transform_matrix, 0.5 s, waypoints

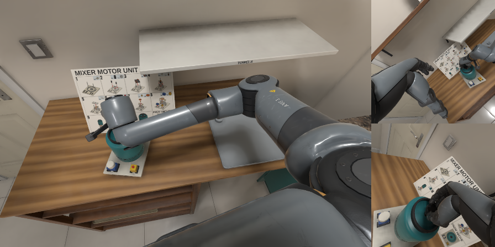R 536 93 1084, 5 1 -100, 94 33 5, 21, tips 16 29 123, 25 67 124, 6 67 124, -14 43 56. L 391 328 1482, 0 1 -100, -94 34 0, 96, tips 17 13 122, 29 -106 123, 6 -107 125, -18 -107 121. Base. Head -20 54. Camera 120 -24 1591, 56 -20 -80, -34 -94 0
right matrix: -0.329 0.943 0.049 0.536 0.944 0.329 0.010 0.093 -0.006 0.050 -0.999 1.084; gripper: 0.021; thumb: 0.016 0.029 0.123; index: 0.025 0.067 0.124; middle: 0.006 0.067 0.124; ring: -0.014 0.043 0.056
left matrix: -0.345 -0.939 0.001 0.391 -0.939 0.345 0.007 0.328 -0.007 0.001 -1.000 1.482; gripper: 0.096; thumb: 0.017 0.013 0.122; index: 0.029 -0.106 0.123; middle: 0.006 -0.107 0.125; ring: -0.018 -0.107 0.121
base: 0.000 0.000 0.000
head: -0.343 0.935

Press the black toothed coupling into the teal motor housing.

right matrix: -0.329 0.943 0.056 0.536 0.944 0.328 0.015 0.091 -0.004 0.058 -0.998 1.083; gripper: 0.007; thumb: 0.025 0.073 0.099; index: 0.023 0.043 0.114; middle: 0.006 0.043 0.113; ring: -0.013 0.042 0.057
left matrix: -0.345 -0.939 0.001 0.391 -0.939 0.345 0.007 0.327 -0.007 0.001 -1.000 1.482
